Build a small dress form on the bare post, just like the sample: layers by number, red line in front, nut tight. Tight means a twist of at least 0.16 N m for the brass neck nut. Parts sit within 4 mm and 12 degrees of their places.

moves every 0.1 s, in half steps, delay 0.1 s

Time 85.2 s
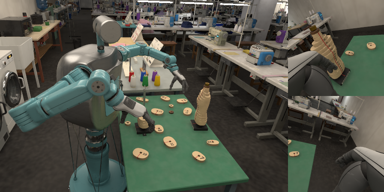C528 R498614407509595529596500471096t515489623i521603625m504604625e406602398 L567659582487595471408500540085t515504625i521404627m504402625e496606653

L522510549500460500500
L520512551500460498500
L520512549500460498500
L518514549500460500500
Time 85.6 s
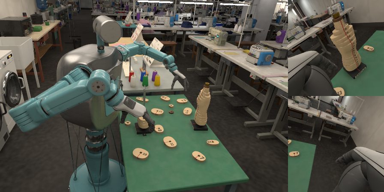C528 R498614407509595529596500471096t515489623i521603625m504604625e406602398 L572662593496595469401500512085t515504625i521404627m504402625e492605655

L520514549500460500500
L518516549502460500500
L518516549502460500500
L516518548500460500500
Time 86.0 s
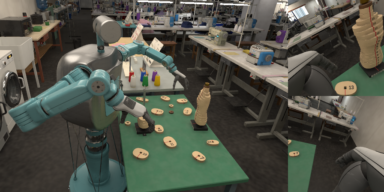C528 R498614407509595529596500471096t515489623i521603625m504604625e406602398 L576665603505595469401500483085t515504625i521404627m504402625e491605655

L516518548500460498500
L516520546500460498500
L516522546502460500500
L516524546502460500500
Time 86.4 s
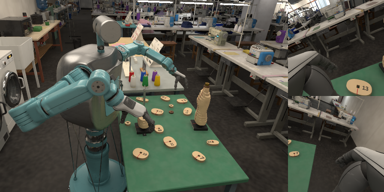C528 R498614407509595529596500471096t515489623i521603625m504604625e406602398 L580669613514595472410500456086t515504625i521404627m504402625e491606655

L515524544500460500500
L513526544500462500500
L513526544500462500500
L513528542500460500500
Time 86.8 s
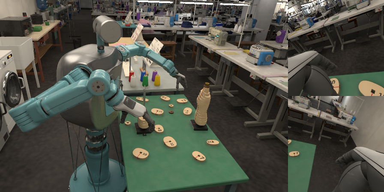C528 R498614407509595529596500471096t515489623i521603625m504604625e406602398 L583674622521595477426500433086t515504625i521404627m504402625e494608653

L513530542502460500500e522512487
L511532542502460500500e524512485
L511532540502460500500
L511534538500460500500
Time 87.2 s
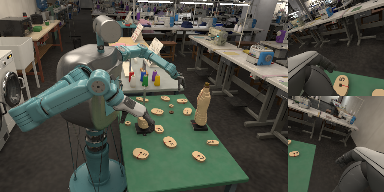C528 R498614407509595529596500471096t515489623i521603625m504604625e406602398 L586681631526595484449500414086t515504625i521404627m504402625e499611650

L509536537500460500500
L508538535500460498500
L508540533502460500500
L508542531502460500500
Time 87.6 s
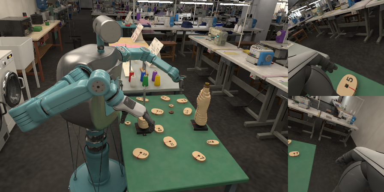C528 R498614407509595529596500471096t515489623i521603625m504604625e406602398 L588689639530595492476499403086t515504625i521404627m504402625e505617645

L506544529502460500500
L505546525500462500500
L503548521500462500500
L504550517502460500500
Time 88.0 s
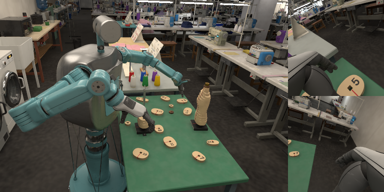C528 R498614407509595529596500471096t515489623i521603625m504604625e406602398 L589698645531595500504499400086t515504625i521404627m504402625e511624637

L505550511502462500500
L501544506500468500500
L500530502500478498500
L500514500
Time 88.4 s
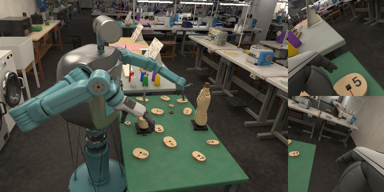C528 R498614407509595529596500471096t515489623i521603625m504604625e406602398 L590707647530595508526499404086t515504625i521404627m504402625e517631627

hold
hold
L506510501500502500500
L512520502500504500500
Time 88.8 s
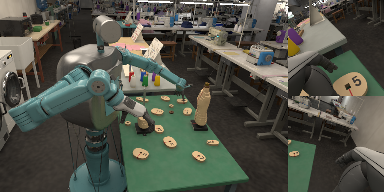C528 R498614407509595529596500471096t515489623i521603625m504604625e406602398 L590708647530595508527499404086t515504625i521404627m504402625e517632625

L508528501
L504530501t500498499i501495498m500503500
L500526500t500496500i501500498m500505500
L500518500t500496500i500504498m500505500
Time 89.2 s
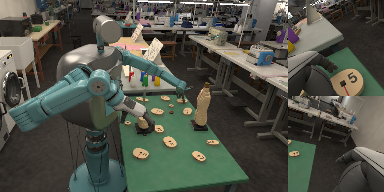C528 R498614407509595529596500471096t515489623i521603625m504604625e406602398 L591714647530595507526499403083t515502624i521403627m504405625e519635620

L500510500t500496500m500504500
Lt500494500i500497500
L500502498500502500500t500486500i500502501m500505500
Lt500498500i500505500m500503500
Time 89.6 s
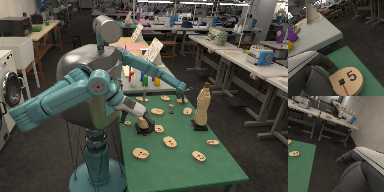C528 R498614407509595529596500471096t515489623i521603625m504604625e406602398 L591715647530595508525500403073t515495624i521404626m504408625e519636619

Lt500496500i500502499m500505500
Lt500497500i500501499m500505500
Lt500496500i500504500
Lt500496500m500505501
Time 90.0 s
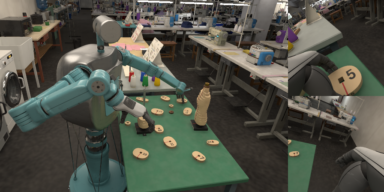C528 R498614407509595529596500471096t515489623i521603625m504604625e406602398 L591715647530595508525500403064t515491625i521410625m504412625e519636619

Lt500502500i500505500m500500501
Lt500494500i500503500m500502500
L500502500t501481498i500510500m500506499
Lt502468494i500517499m500510498
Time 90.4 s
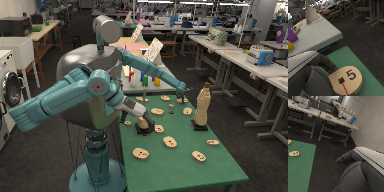C528 R498614407509595529596500471096t515489623i521603625m504604625e406602398 L591715647530595508525500403062t515490625i521412625m505413625e519636619

Lt502466493i500521498m500511498
Lt502466493i499523498m500514499
hold
Lm500514498
Lt503466492
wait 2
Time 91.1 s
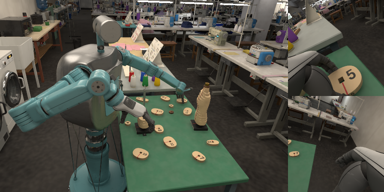C528 R498614407509595529596500471096t515489623i521603625m504604625e406602398 L591715647530595508525500403060t515488625i521413625m505413625e519636619

L500478498e502480518
L502452498500502500500
L500426502500512500500
L497416496500526500500
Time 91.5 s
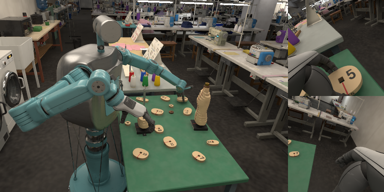C528 R498614407509595529596500471096t515489623i521603625m504604625e406602398 L592707647530595507521500402060t515488625i521413625m504413625e517630627

L494410485500536500500
L493412475500540500500
L490416465500540502500
L487420458498540502500
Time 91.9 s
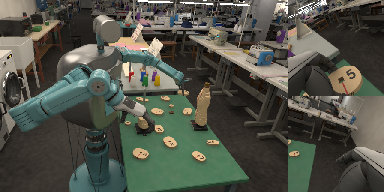C528 R498614407509595529596500471096t515489623i521603625m504604625e406602398 L590689641531595499495501400060t515488625i521413625m504413625e509619641

L484426450498540500500
L483430443500540500500
L481436439500540500500
L480440435498540502500
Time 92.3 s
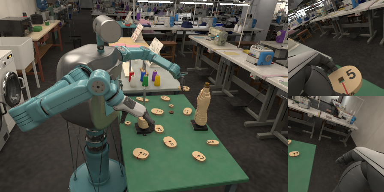C528 R498614407509595529596500471096t515489623i521603625m504604625e406602398 L586674630530595490466501406060t515488625i521413625m504413625e502612648

L476446432498540502500
L473450430500540500500
L471452428500540500500
L471456426498540500500
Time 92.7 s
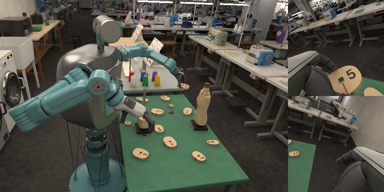C528 R498614407509595529596500471096t515489623i521603625m504604625e406602398 L580663615525595482441501419060t515488625i521413625m504413625e498608651

L469458426498540502500
L467462425500540502500
L465464425500538500500
L465466425500538500500
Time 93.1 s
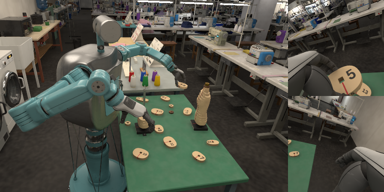C528 R498614407509595529596500471096t515489623i521603625m504604625e406602398 L573655599519595476420500439060t515488625i521413625m504413625e497606652

L463468425498540502500
L463468423498540502500e506492499
L461470423500540500500e513490494
L461470423500540500500
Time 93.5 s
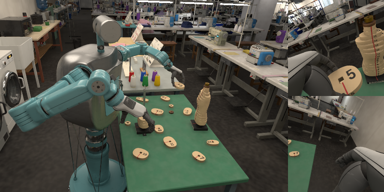C528 R498614407509595529596500471096t515489623i521603625m504604625e406602398 L565648583511595471407500464060t515488625i521413625m504413625e498605651

L459472422500540502500
L459472422498540502500
L459470424498540500500
L459470424500540500500
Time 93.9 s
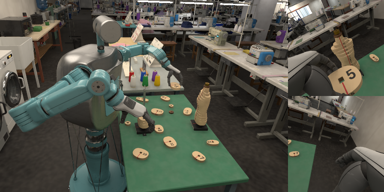C528 R498614407509595529596500471096t515489623i521603625m504604625e406602398 L556642567502595469400500493060t515488625i521413625m504413625e503605648

L459468422500540500500
L461468423500540500500
L461466425498540502500
L463466425498540502500
